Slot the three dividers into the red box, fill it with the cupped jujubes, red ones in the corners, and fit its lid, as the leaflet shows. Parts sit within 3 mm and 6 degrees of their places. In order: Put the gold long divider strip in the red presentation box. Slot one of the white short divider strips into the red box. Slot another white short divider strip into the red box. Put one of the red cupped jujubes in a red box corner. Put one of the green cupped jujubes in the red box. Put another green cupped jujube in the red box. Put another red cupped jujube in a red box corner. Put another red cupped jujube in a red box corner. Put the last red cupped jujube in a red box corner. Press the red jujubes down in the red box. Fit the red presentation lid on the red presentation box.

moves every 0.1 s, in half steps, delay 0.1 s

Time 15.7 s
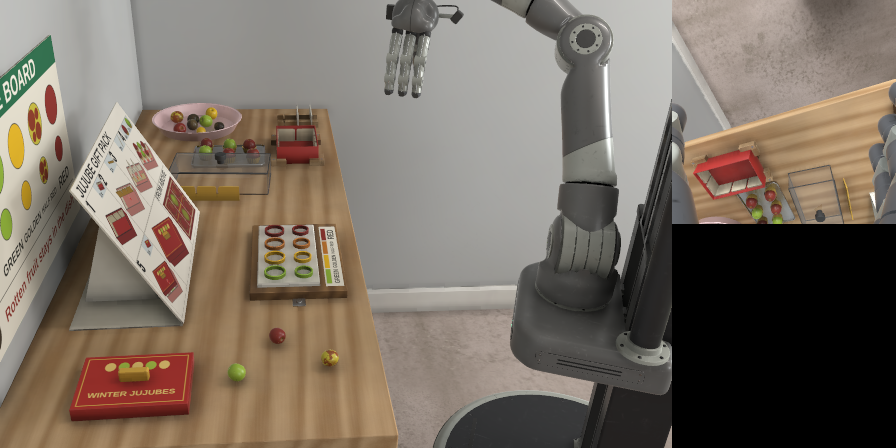C528 R545605643500600500470500405152t500408676i530590678m500590678r470590678e622575596

hold
Ri500503499r500503499
Ri500513494r500513494
Ri500520490r500520490
Ri500528483r500528483
Ri500522485r500522485
Ri500512491r500512491
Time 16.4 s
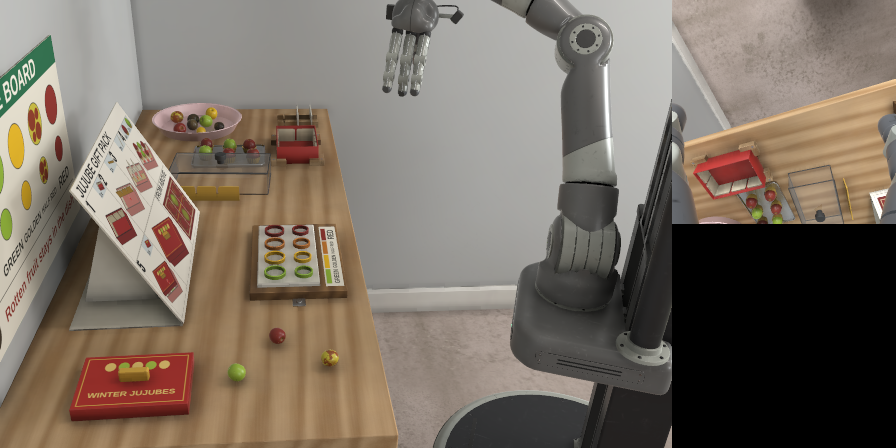C528 R545605643500600500470500405152t500407676i530615665m500590678r470615665e622575596

Ri500506495r500506495
Ri500503497r500503497
Rt500501500m500499500
R500498500t500509500m500491500
R500496500t500512500m500488500
R500496500t500511499m500489499
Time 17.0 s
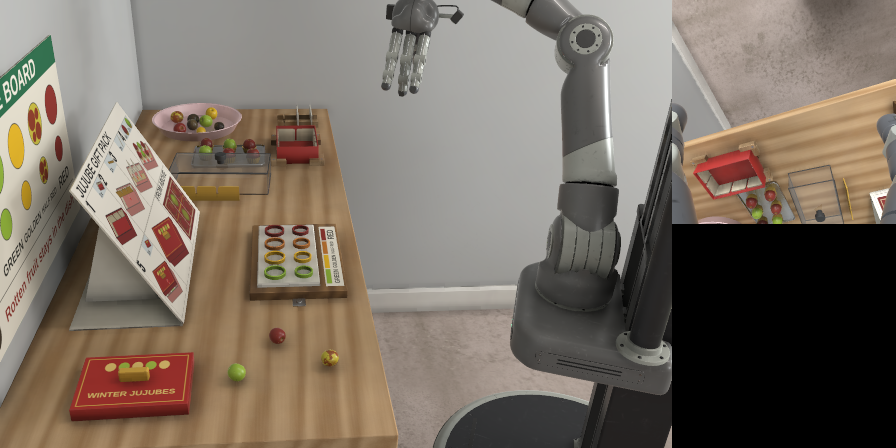C528 R545605643500600500470500405152t500410676i530621660m500587679r470621660e622575596

Rt500509499m500490499
Rt500507500m500489500
Rt500507500m500488500
Rt500507500m500488500
Rt500507500m500488500
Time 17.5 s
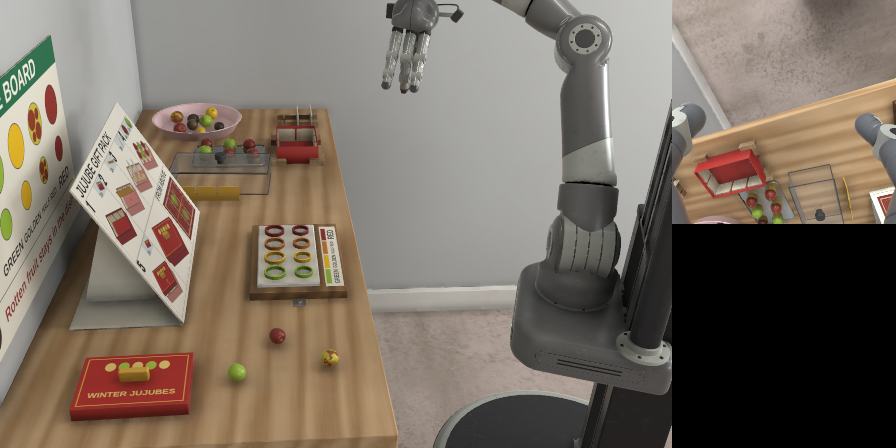C528 R545605643500600500470500405120t500425676i530621660m500568678r470621660e622575595

Rt500508500m500488500
Rt500508500m500488500
Rt500509500m500488500e504494502
Rt500509499m500488500
Rt500510499m500488500e510488506
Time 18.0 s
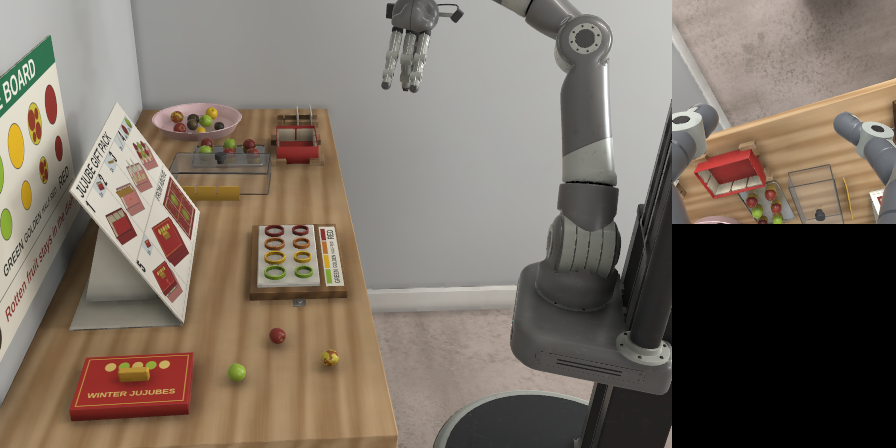C528 R545605643500600500470500405091t500435676i530621660m500550678r470621660e622575596

Rt500510500m500488500e512484507
Rt500510500m500488500e512482507
R500502500t500510500m500488500e512484507
Rt500512500m500488500e514482509
Rt500512500m500488500e514478509
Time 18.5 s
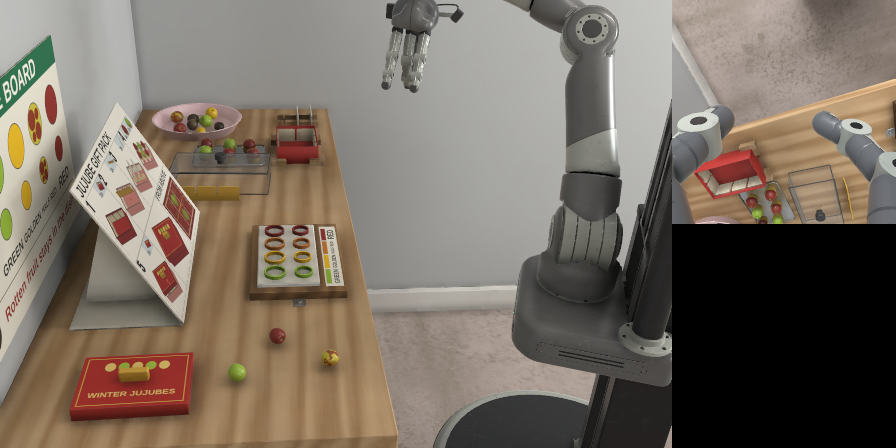C528 R545605643500600500470500405060t500449676i530621660m500532678r470621660e625571597

Rt500512500m500489500e517476511
Rt500512500m500495500e517476513
Rt500512500m500496500e517474513
Rt500512500e517472513
Rt500512500e517472515
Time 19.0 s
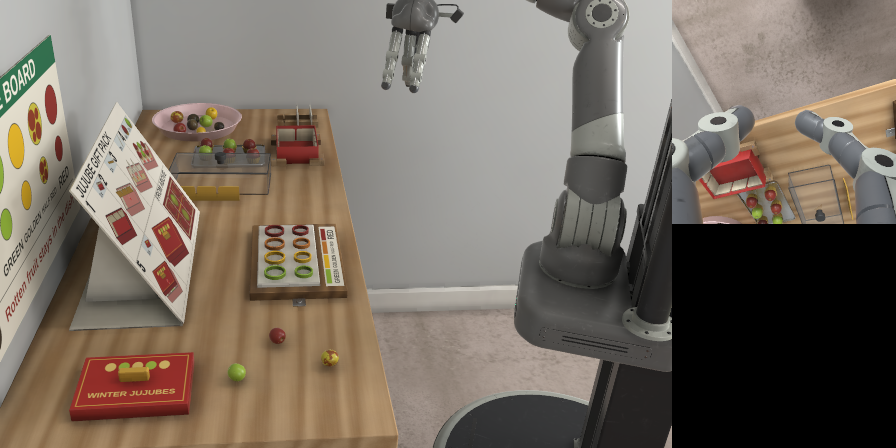C528 R545605643500600500470500405031t500465676i530621660m500519678r470621660e629564600

Re517472515
Rt500505498i500502498m500490496r500502498e515472515
Rt500504500i500504497m500499500r500504497e515472515
R500500500t500504499i500503497m500495498r500503497e515472515
Rt500509497i500499500m500489496r500499500e513474515
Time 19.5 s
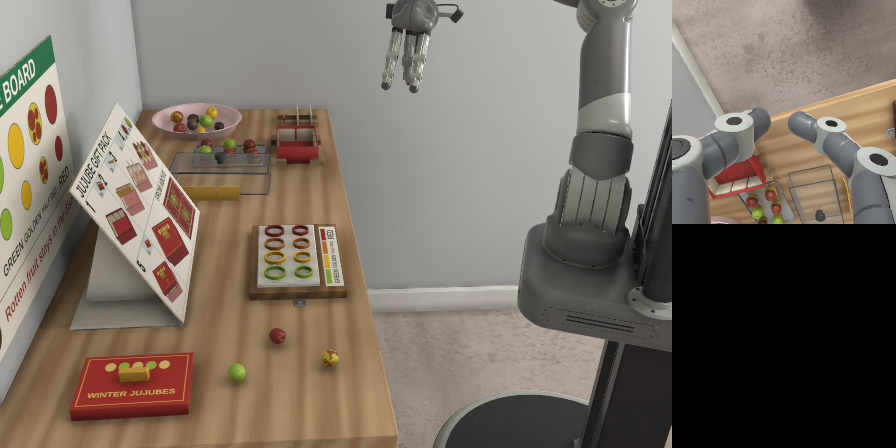C528 R545605643500600500470500405012t500477675i530621660m500513676r470621660e633556604

Rt500501500i500502498m500501500r500502498e513474515
Rt500500501m500507502e511474516
Re511474516
Re511474516
Rm500502501e509474516
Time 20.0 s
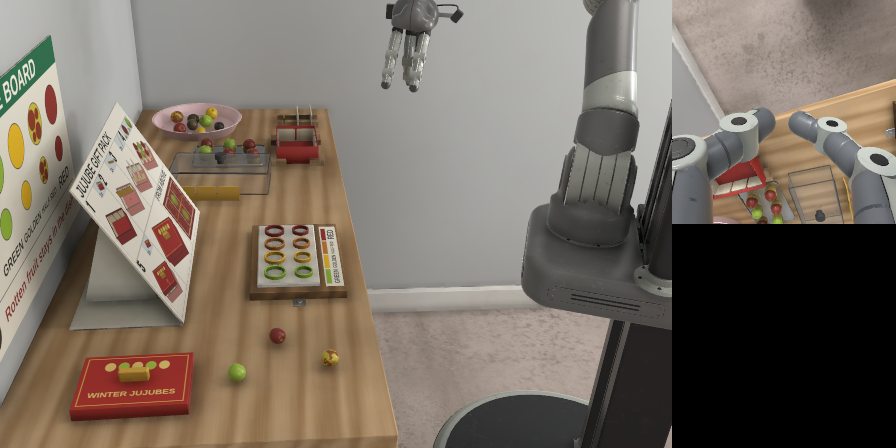C528 R545605643500600500470500405012t500480675i530624657m500515677r470624657e637549608

Re509474514
Re509474514
Re507474516
Re507474516
Re507474516
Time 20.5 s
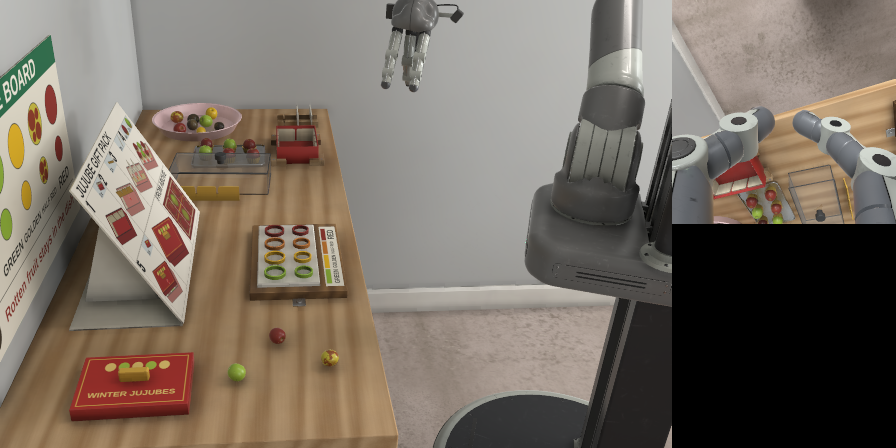C528 R545605643500600500470500405014t500480676i530624657m500517678r470624657e639541612

Re507474516
R500498500e505476516
Re505476514
Re505478512
Re503482512
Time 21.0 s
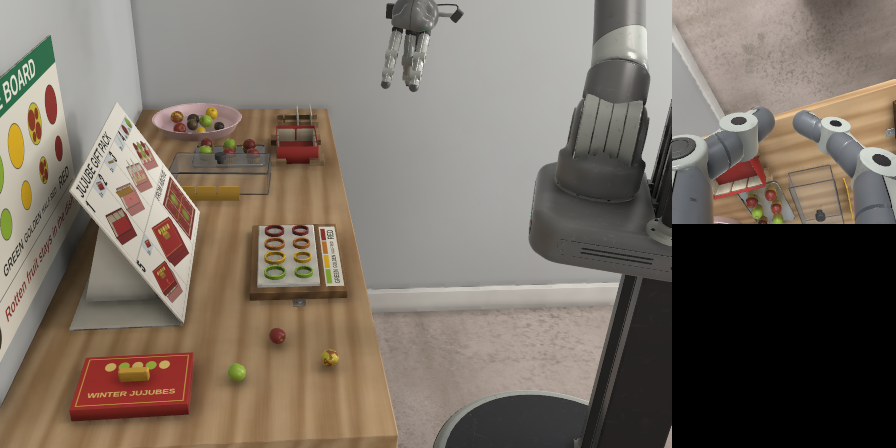C528 R545605643500600500470500405014t500480676i530624657m500517678r470624657e640534616

Re502484510
Re502486508
Re502488506
Re500488506
hold
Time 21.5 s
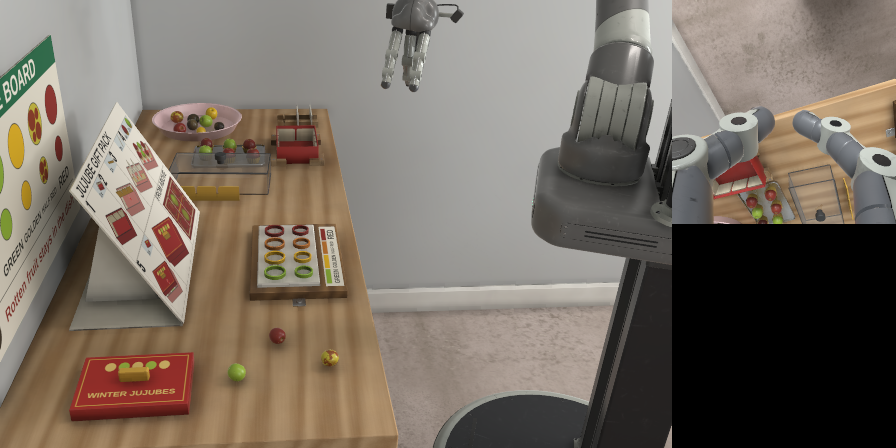C528 R545605643500600500470500405014t500480676i530624657m500517678r470624657e641530619

Re500492504
R500498500
hold
hold
hold
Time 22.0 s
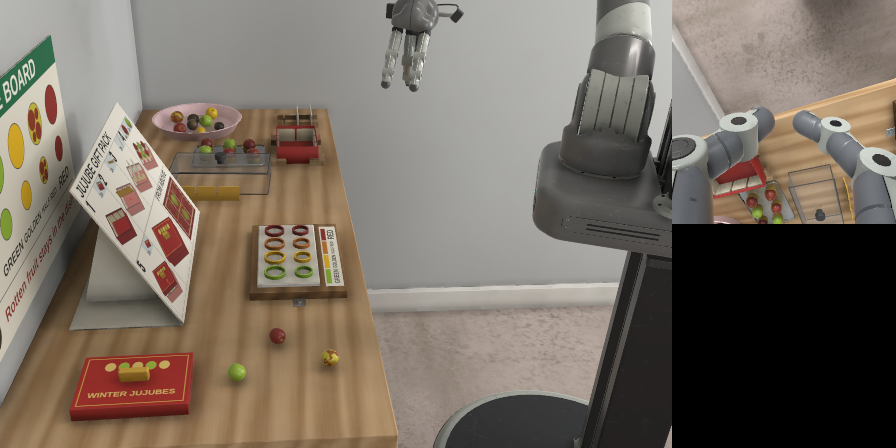C528 R545605643500600500470500405014t500480676i530624657m500517678r470624657e641528620

B501500499
B510500490
B524499474
B539499458
R498502504 B549498449
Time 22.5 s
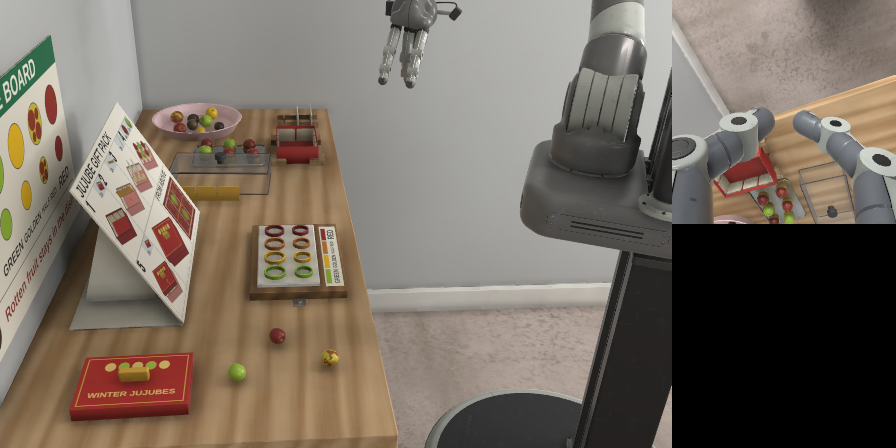C528 R545604650500600500465500406014t500480676i530624657m500517678r470624657e639528621

R500500502 B555497443
B554497443
B548498450
B537499461
B523499476
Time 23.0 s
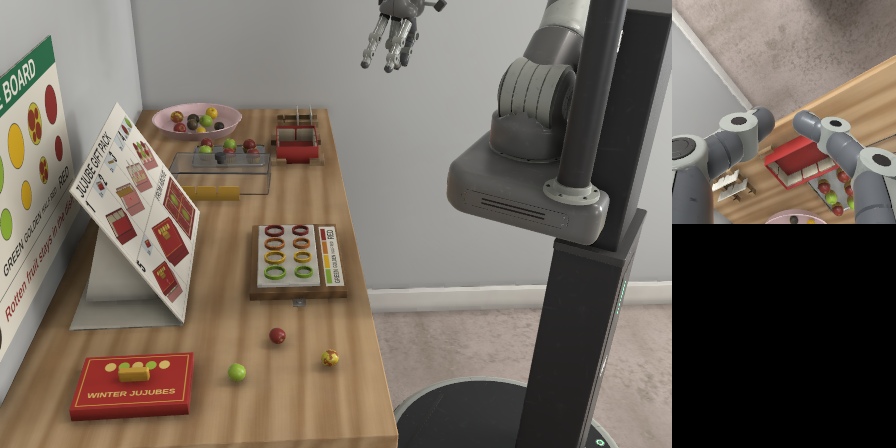C528 R542605678500600500447500415014t500480676i530624657m500517678r470624657e630528630

B510500490
R500498496 B510500496
B521500493
B535499487
B547499483
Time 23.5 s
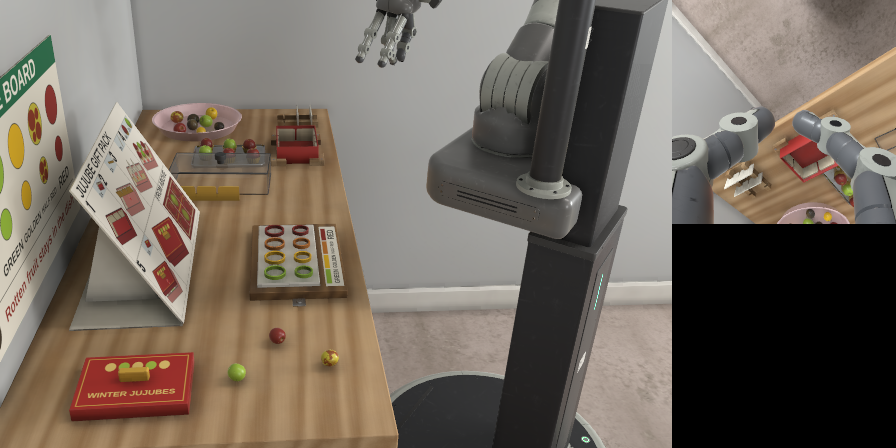C528 R539604685500600500443500418014t500480676i530624657m500517678r470624657e625528634

B555499481
B559499480
R500500502 B559499478
B557499479
B550499481
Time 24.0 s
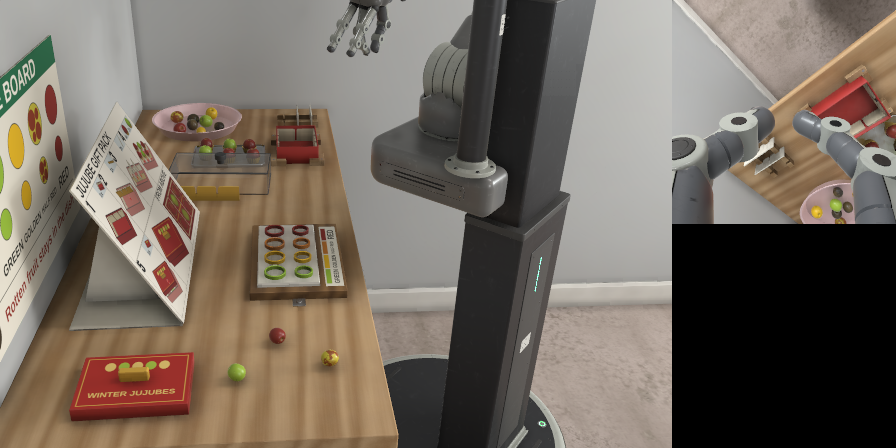C528 R524605709500600500437500422014t500480676i530624657m500517678r470624657e606528650

B541499485
B529499490
R502498498 B516499496
hold
R502498496
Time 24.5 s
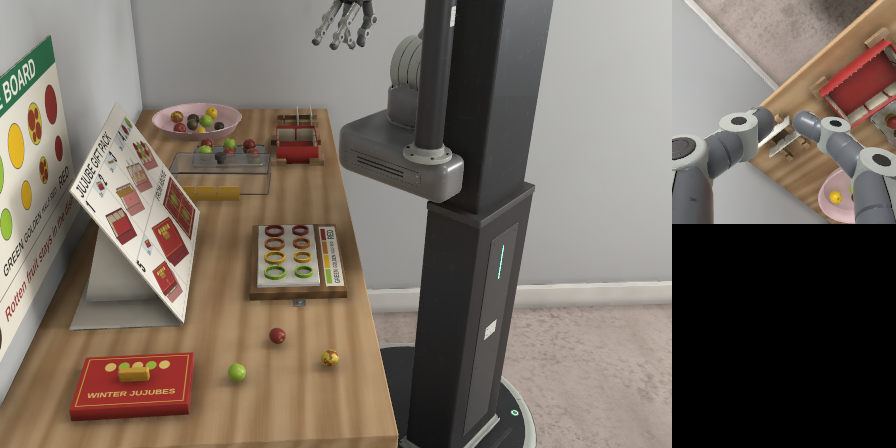C528 R516605722500600500434500425014t500480676i530624657m500517678r470624657e595528661

hold
hold
hold
hold
R494498492500504500500
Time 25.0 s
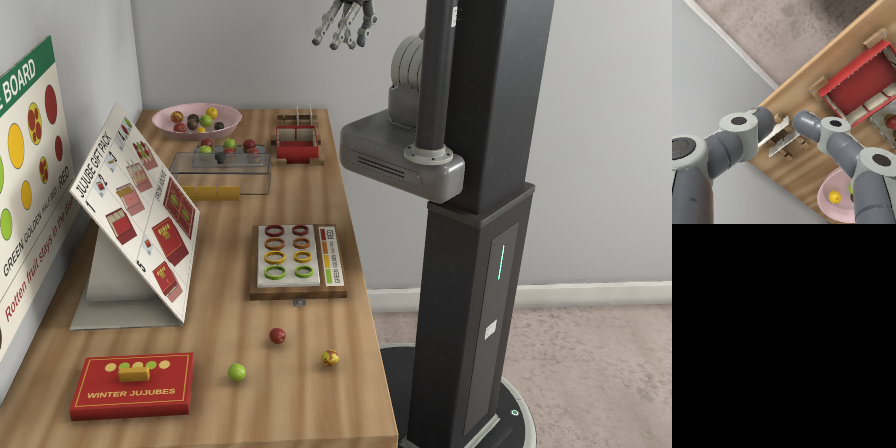C528 R517604721500600500434500425014t500480676i530624657m500517678r470624657e595528661

R485496485500510500500
R481496479500512500500
R481496477498514502500
R485496483498510502500
R491498488500506500500
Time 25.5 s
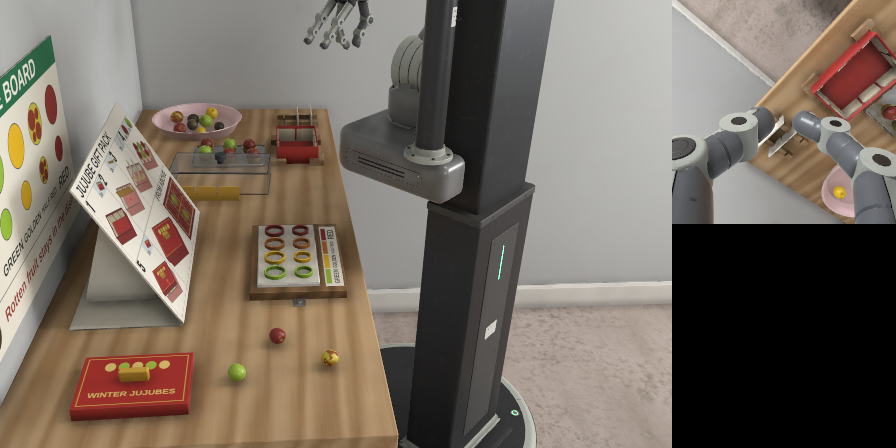C528 R513604716499600499426499433014t500480676i530624657m500517678r470624657e594527660

R485498485500510500500
R477496475498516502500
R464494462498524502500e494498502
R456494450498530502500e490496502
R451498444498532502500e488492501
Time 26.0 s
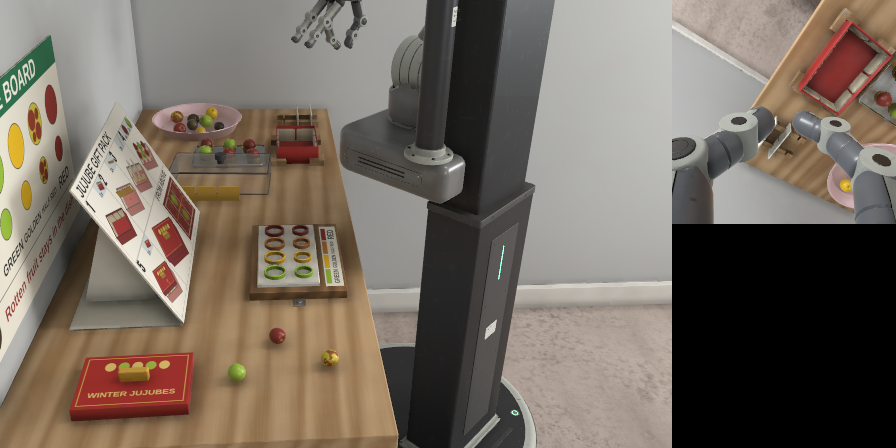C528 R506603709498600499417498445014t500480676i530624657m500517678r470624657e592526660

R449500444498534502500e486492501
R449502444498536502500e484492503
R449504442498536504500e484492503
R451506442498536504500e482492505
R451508444500536504500e480492505
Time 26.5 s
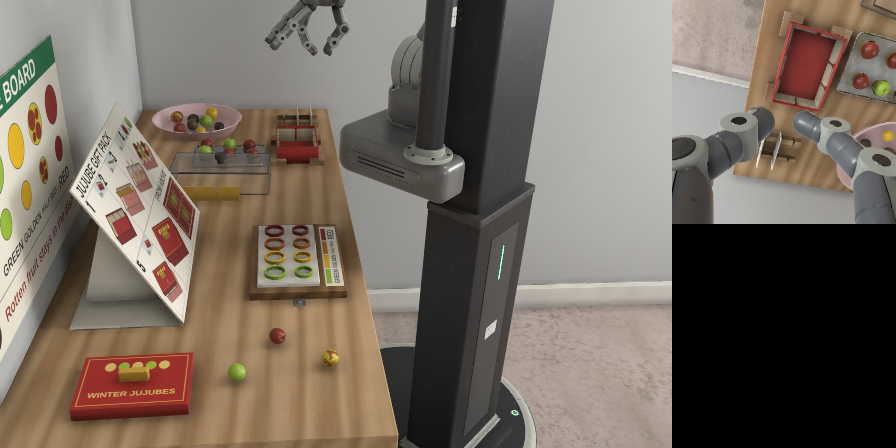C528 R492603694496600499403496476014t500480676i530624657m500517678r470624657e587523660

R449510444500534504500e476492505
R451512442498534504500e472492505
R451514442498536504500e468490505
R451516444500536504500e464488504
R449518444500534504500
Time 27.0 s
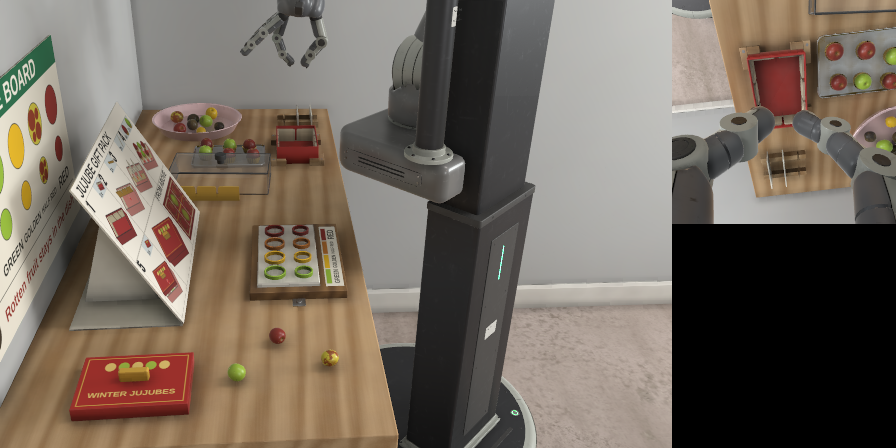C528 R478607678494600501401494510014t500480676i530624657m500517678r470624657e579520662

R451520442498534504500
R451522444500536504500
R453524446500536504500
R453524446500536504500e448486498
R454526448500536504500
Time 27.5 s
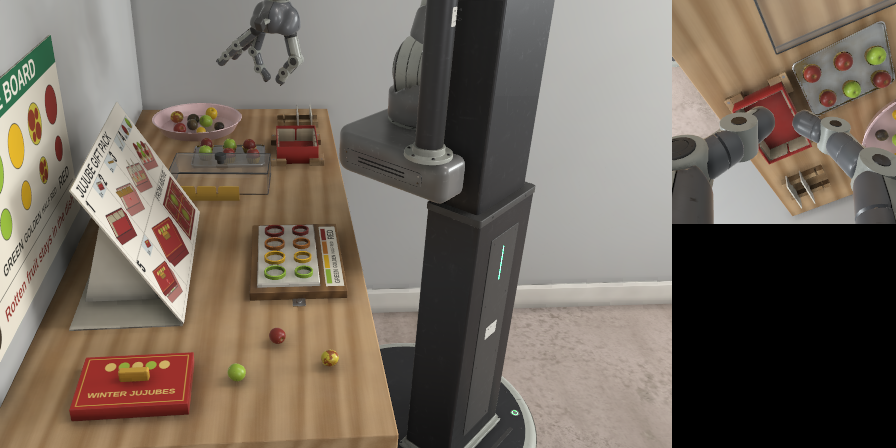C528 R464613663492600504410491543014t500480676i530624657m500517678r470624657e566515661

R454528448500534504500
R453530446502534504500
R453532446502536504500
R454534448500536504500e427494487
R456536450500536504500e428500491
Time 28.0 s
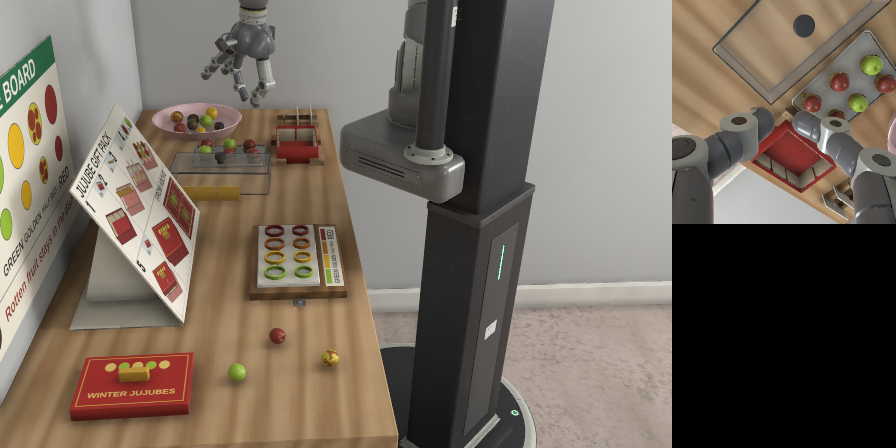C528 R451621648492599509430488570014t500480676i530624657m500517678r470624657e547510658

R456536450502534504500e423502488
R456538450502534504500e421506486
R458540450502536502500e421512486
R458542452502536502500e419518486
R458542454502534502500e419522488
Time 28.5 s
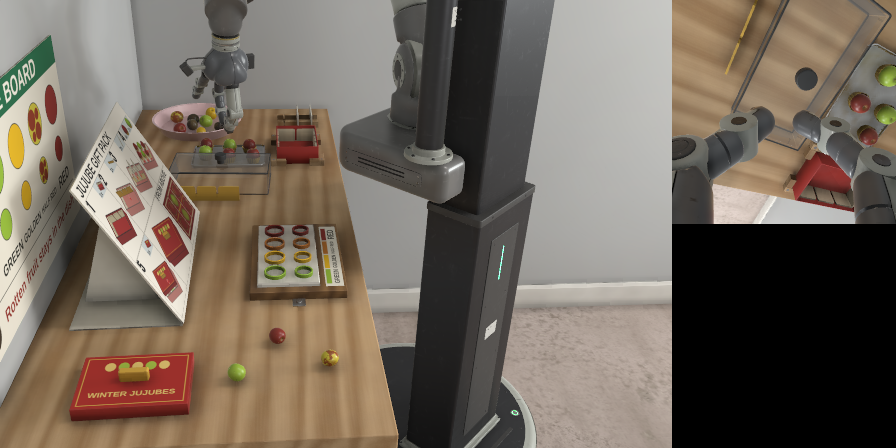C528 R439632635495599513458486590014t500480676i530624657m500517678r470624657e524511655

R460546454502534502500e419526488
R462546456504534502500e423530486
R464542460502532502500
R468538463502528502500
R479528475502520502500
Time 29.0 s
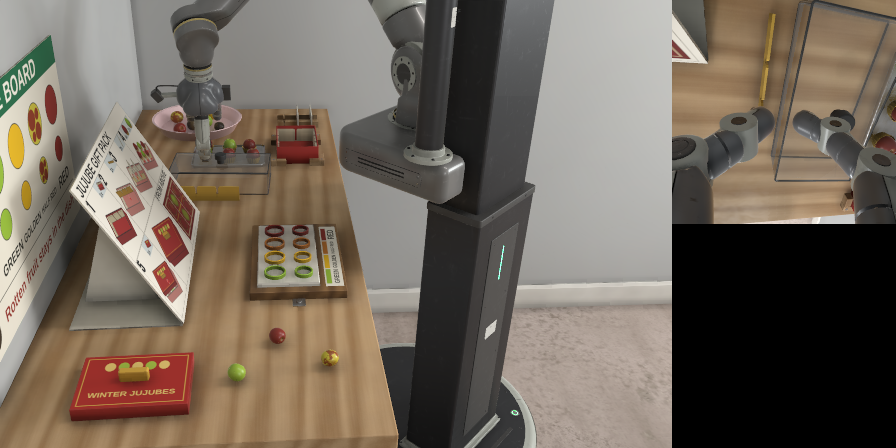C528 R428645623499599516489484598014t500480676i530624657m500517678r470624657e502519651

R487518485500512502500
R494508492500506502500
hold
hold
hold
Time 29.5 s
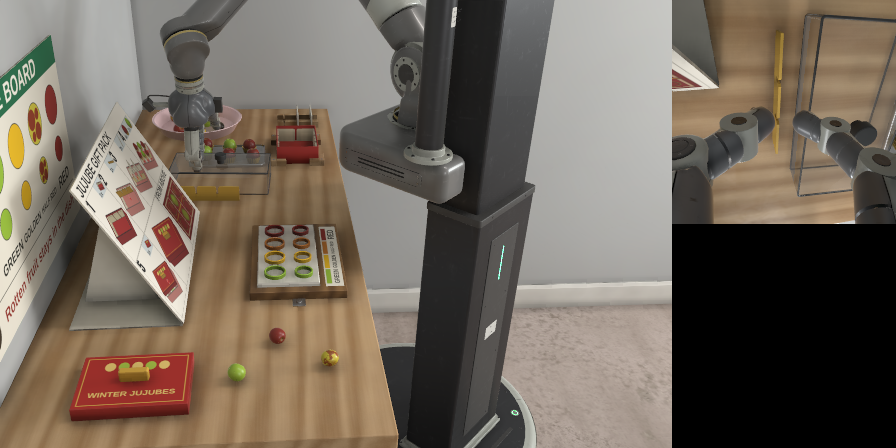C528 R425648620499598518497482598014t500480676i530624657m500517678r470624657e495523649

hold
R506502502504500500500
R514506501510500500500
R522512501518500501500
R528518501524500501500
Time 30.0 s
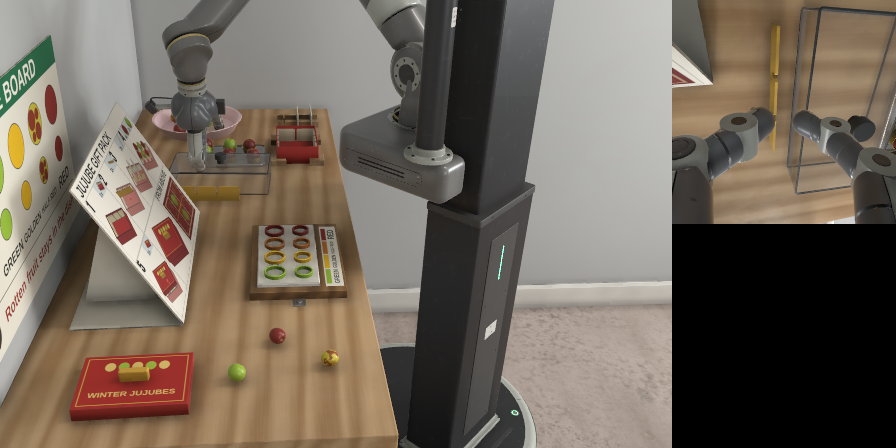C528 R428649621499597523497477597014t500480676i530624657m500517678r470624657e495522647

R532522500526500501500
R530528501526500501500
R522538501518500501500
R510548500508500502500e464528494
R504546500e468532503
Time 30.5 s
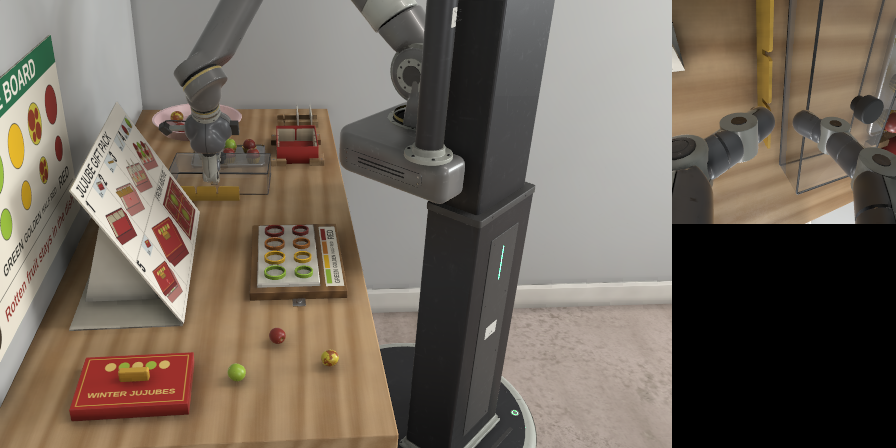C528 R434657621499591542497458591014t500480676i530624657m500517678r470624657e488522637

R502540500e474528503
R500530498500500500500e480522501
R500522498e486516501
R500514502
Rt500504500m500496500
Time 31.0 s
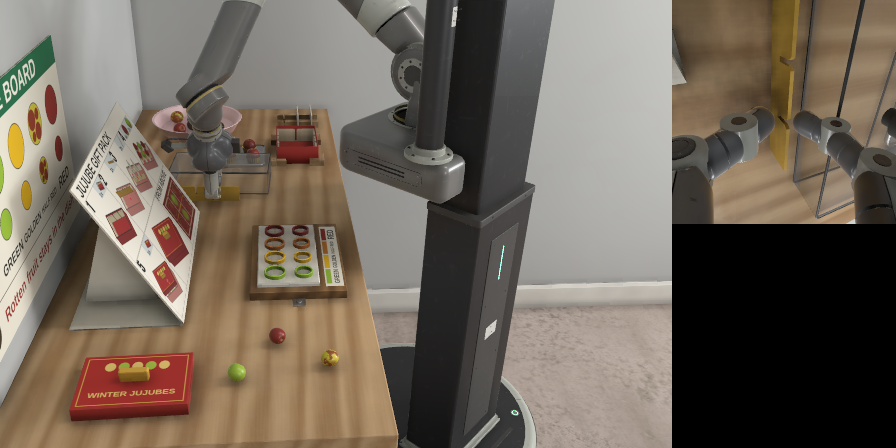C528 R435666620498590543498457590015t500480676i530624657m500518678r470624657e481528637

hold
Rt500504500m500495500
Rt500504500m500496500
Rt500504500m500496500
Rt500504500m500495500
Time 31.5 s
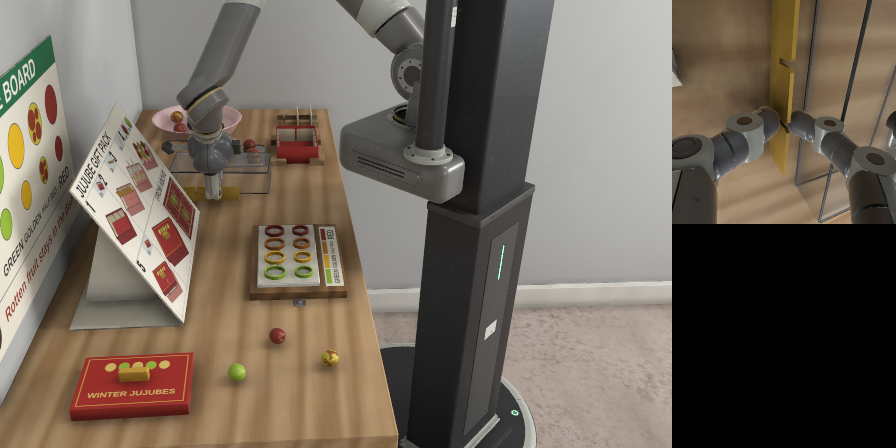C528 R435667621499591542498458591003t500486676i530624657m500512678r470624657e481529637

Rt500504500m500495500
Rt500503499m500495498
Rt500511495i500495505m500483491r500495505
Rt500518490i500493506m500472483r500493506
R500496500t500521489i500493506m500469482r500493506
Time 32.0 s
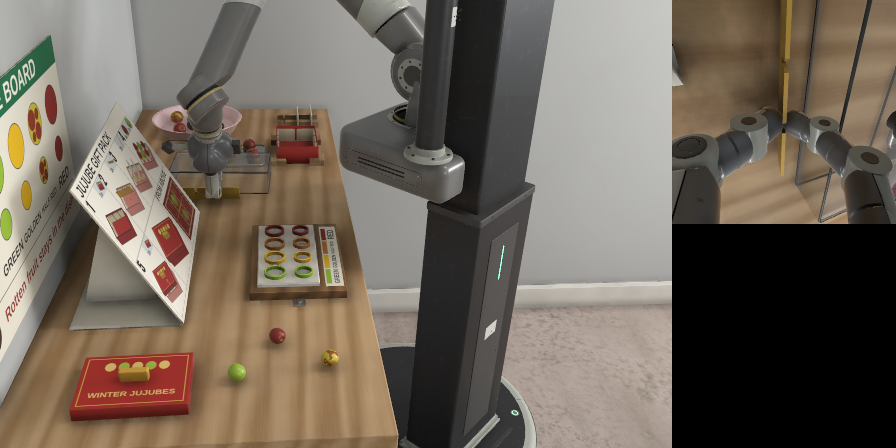C528 R435667621499591542498458591000t500488675i530623659m500508677r470623659e481529637

R500484500i500492506r500492506
R500472500i500492506r500492506
R500460500i500492506r500492506
R502454500i500492505r500492505
R502454500i500492505r500492505
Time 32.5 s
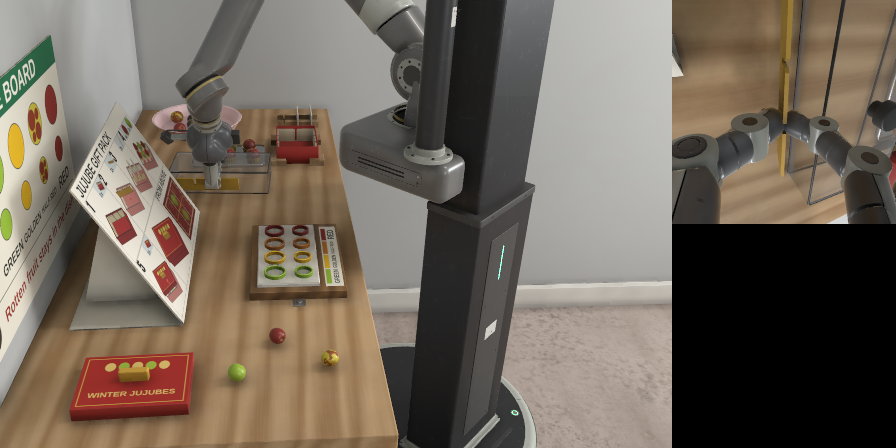C528 R435660621498591542498458591000t500489675i530611668m500508677r470611668e484525637

R500460500
R500476502i500493504r500493504
hold
R500500500
R498500498i500497501r500497501
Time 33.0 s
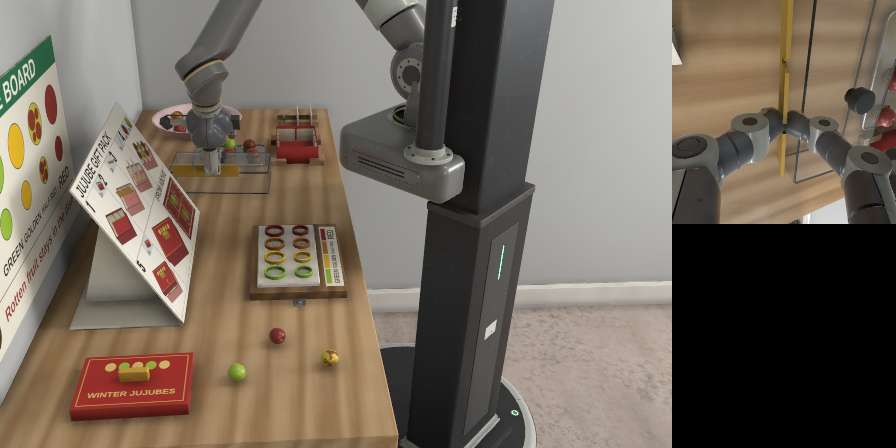C528 R435653621499591542498458591000t500489675i530601674m500508677r470601674e490519636

R500498498
R506492502500496500500i500497501r500497501
R512486505498490500500i500496501r500496501
R514482509498488500500e529482511
R515484511498490500500
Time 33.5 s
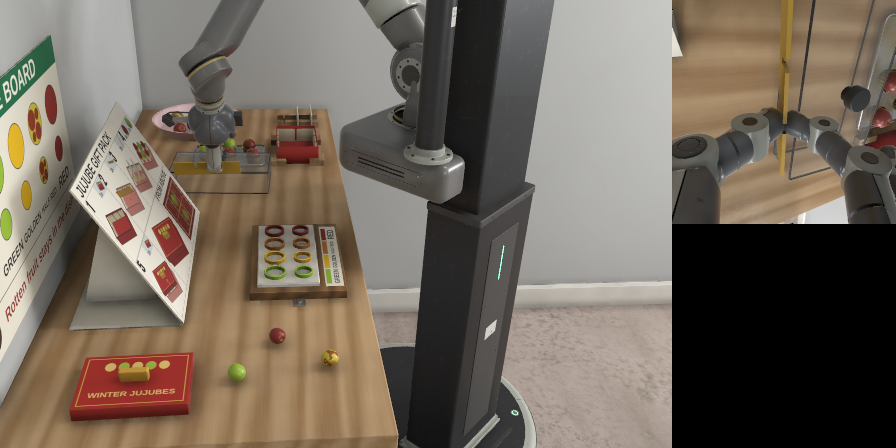C528 R436651622497591541493459591000t500489675i530595676m500508677r470595676e492517636

R510486510498492500500
R510488510498492498500
R515484515498488498500
R523480525496480498500
R532476539494474500500
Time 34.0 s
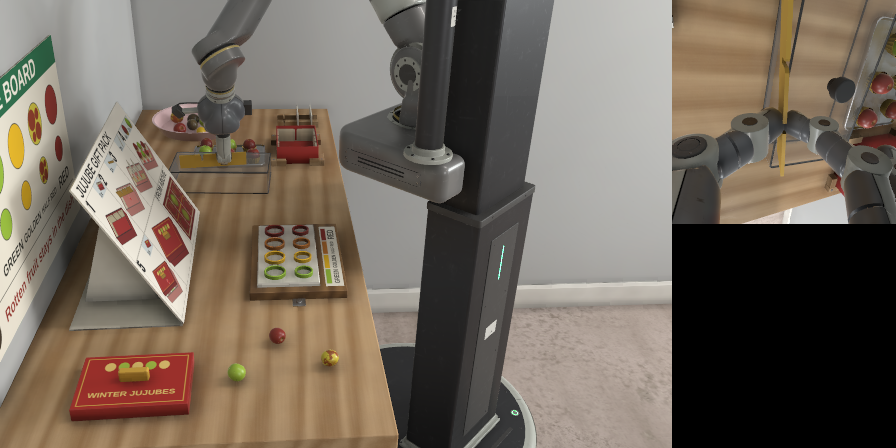C528 R440646625493592539483460590000t500489675i530594676m500508677r470594676e500513637

R536474552494470498500
R539476560494466496500
R537480560494464496500e587460478
R537482562494466498500e576462458
R537484562494466496500e564470457
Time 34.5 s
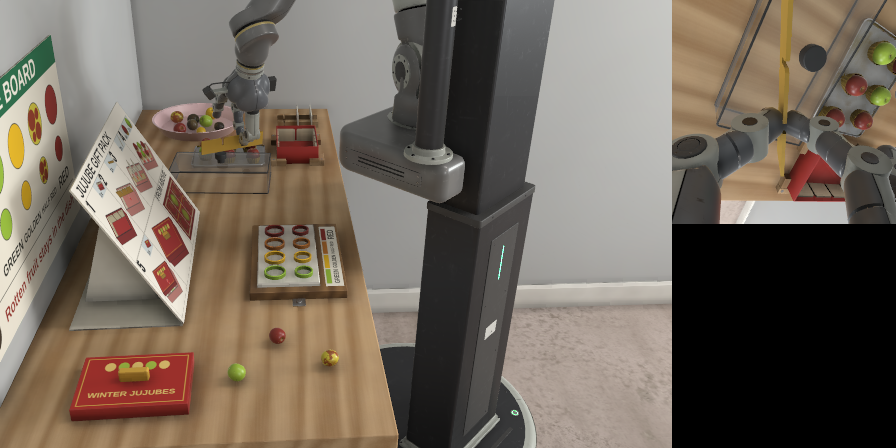C528 R450640640484594530455466583000t500489675i530594676m500508677r470594676e523502636

R535490562494466496500e551480470
R531492563494468496500e541490486
R531494561496470496500e536496502
R531494559498470494500e535502518
R531496561498468494500e538508536
